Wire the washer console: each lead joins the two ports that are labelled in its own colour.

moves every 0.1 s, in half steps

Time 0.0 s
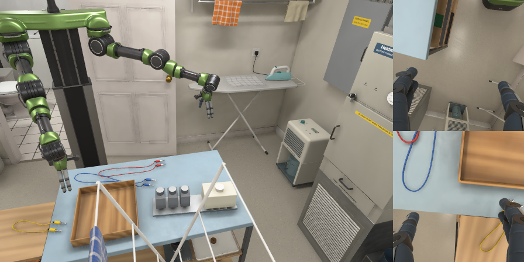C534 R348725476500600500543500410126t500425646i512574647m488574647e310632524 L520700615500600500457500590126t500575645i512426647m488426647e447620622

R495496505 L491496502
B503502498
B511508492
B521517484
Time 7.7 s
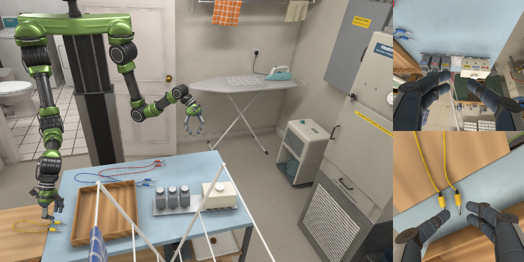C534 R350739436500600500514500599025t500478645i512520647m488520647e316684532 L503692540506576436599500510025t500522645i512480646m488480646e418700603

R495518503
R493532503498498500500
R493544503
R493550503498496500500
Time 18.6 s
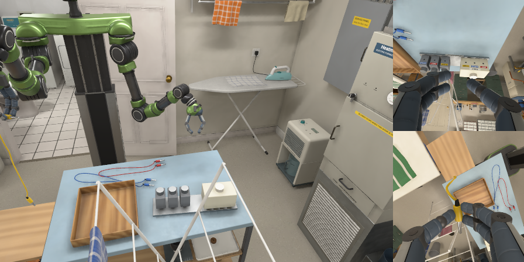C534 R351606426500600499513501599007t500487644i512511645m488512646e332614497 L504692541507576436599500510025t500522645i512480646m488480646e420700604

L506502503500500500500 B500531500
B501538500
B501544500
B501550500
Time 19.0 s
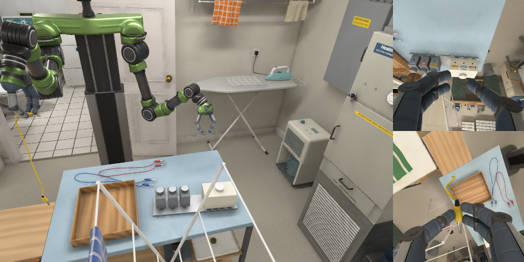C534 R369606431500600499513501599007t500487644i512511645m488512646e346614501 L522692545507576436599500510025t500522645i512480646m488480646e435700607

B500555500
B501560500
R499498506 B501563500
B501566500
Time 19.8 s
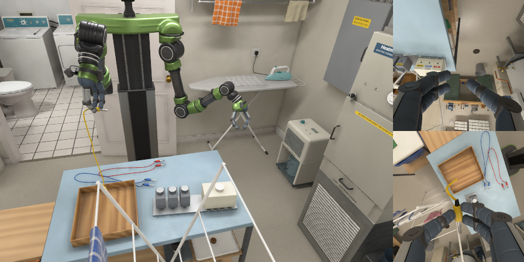C534 R420606444500600499513501599007t500487644i512511645m488512646e396615513 L573692558506576436599500510025t500522645i512480646m488480646e485700619

L496498501 B500563500
B501560500
B501555500
B501550500
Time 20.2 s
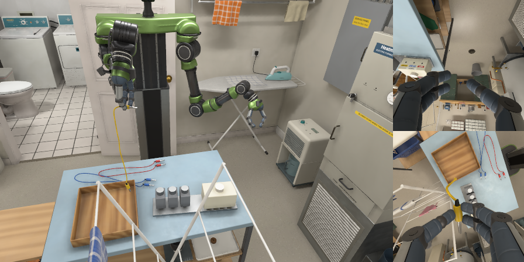C534 R444606449500600499513501599007t500487644i512511645m488512646e420615519 L596692563506576436599500510025t500522645i512480646m488480646e508700625

B500544500
B500538500
B500530500
B500523500
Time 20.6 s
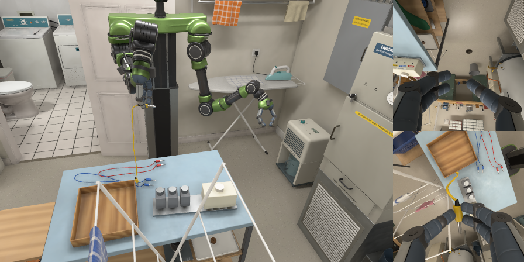C534 R458606453500600499513501599007t500487644i512511645m488512646e435615523 L611693567506576436600500510025t500522645i512480646m488480646e524700629

B500515500
hold
Rt500515494i500486494
hold
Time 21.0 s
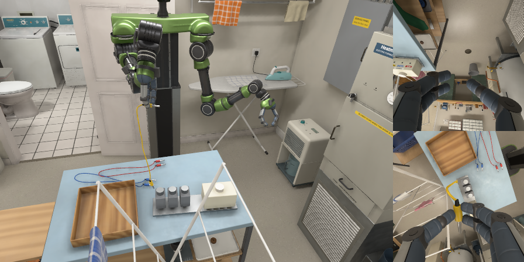C534 R460606453500600499513501599007t500487645i512511645m488512646e439615524 L613692568506576436599500510025t500522645i512480646m488480646e528700630

hold
hold
hold
hold
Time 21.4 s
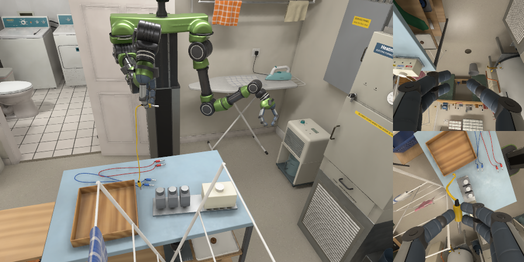C534 R460606453500600499513501599007t500487645i512511645m488511646e439615524 L613692568506576436599500510025t500522645i512480646m488480646e528700630

hold
hold
hold
hold
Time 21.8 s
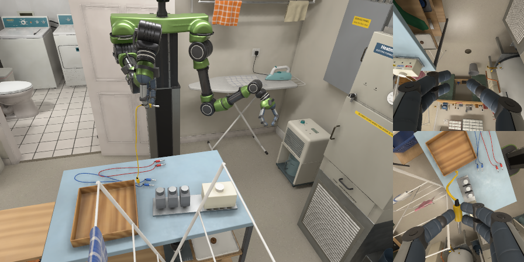C534 R460606453500600499513501599007t500487645i512511645m488511646e439615524 L613692568506576436599500510025t500522645i512480646m488480646e528700630

hold
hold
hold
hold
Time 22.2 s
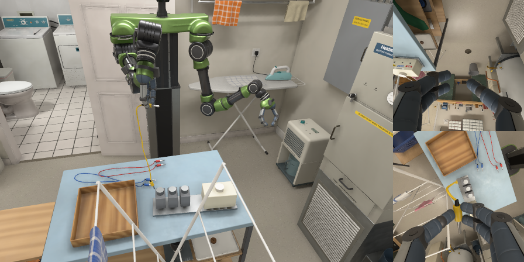C534 R460606453500600499513501599007t500487645i512511645m488511646e439615524 L613692568506576436599500510025t500522645i512480646m488480646e528700630

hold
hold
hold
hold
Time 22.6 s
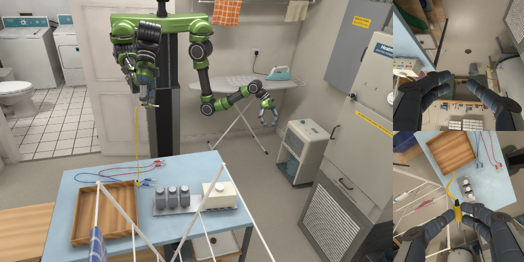C534 R460606453500600499513501599007t500487645i512511645m488511646e439615524 L613692568506576436599500510025t500522645i512480646m488480646e528700630

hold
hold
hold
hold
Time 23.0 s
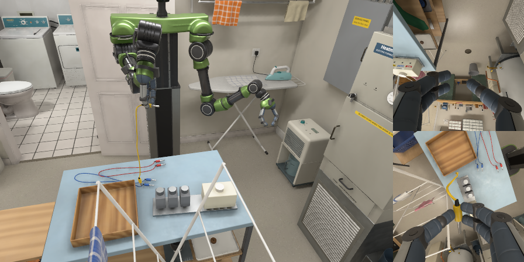C534 R460606453500600499513501599007t500487645i512511645m488511646e439615524 L613692568506576436599500510025t500522645i512480646m488480646e528700630

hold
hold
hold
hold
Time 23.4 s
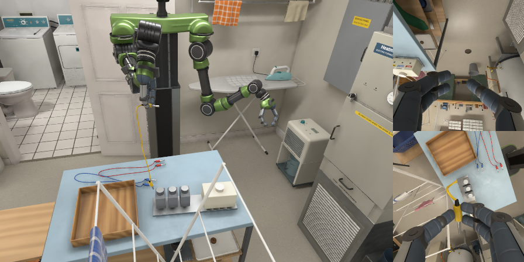C534 R460606453500600499513501599007t500487645i512511645m488511646e439615524 L613692568506576436599500510025t500522645i512480646m488480646e528700630

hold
Rt500516493
hold
hold
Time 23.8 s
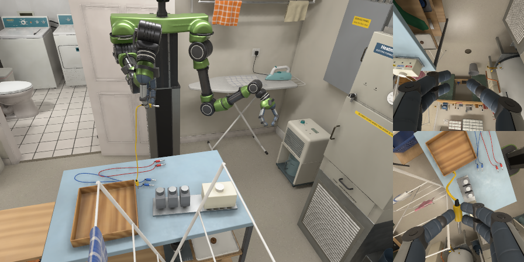C534 R460606453500600499513501599007t500487645i512511645m488511646e439615524 L613692568506576436599500510025t500522645i512480646m488480646e528700630

hold
hold
hold
hold
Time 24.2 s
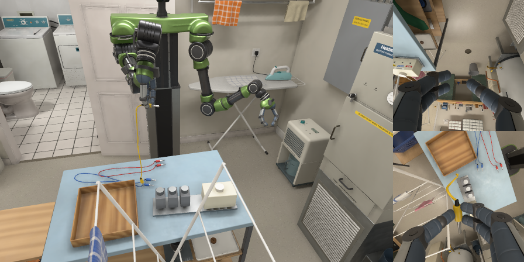C534 R460606453500600499513501599007t500487645i512511645m488511646e439615524 L613692568506576436599500510025t500522645i512480646m488480646e528700630

hold
hold
hold
hold
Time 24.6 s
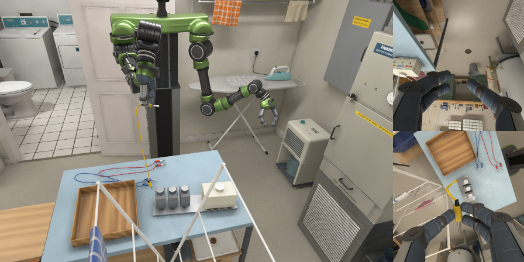C534 R460606453500600499513501599007t500487645i512511645m488511646e439615524 L613692568506576436599500510025t500522645i512480646m488480646e528700630

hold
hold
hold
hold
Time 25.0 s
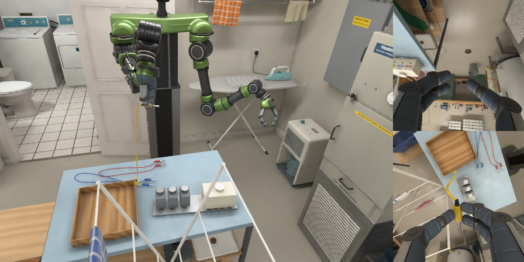C534 R460606453500600499513501599007t500487645i512511645m488511646e439615524 L613692568506576436599500510025t500522645i512480646m488480646e528700630

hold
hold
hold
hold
